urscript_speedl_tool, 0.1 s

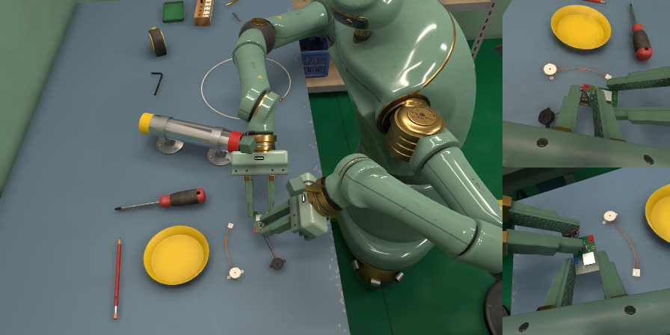R -16 742 494, -1 66 -75, -100 1 2, 29. L -3 732 454, -77 64 0, 0 0 100, 18. Camera 809, -4 77 63, 100 5 0

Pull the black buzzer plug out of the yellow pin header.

speedl(in_tool([0.000, 0.000, 0.000, 0.00, 0.00, 0.00]), a=5) # right
rq_move(255) # right
speedl(in_tool([0.000, 0.000, 0.000, 0.00, 0.00, 0.00]), a=5) # left
rq_move(213) # left
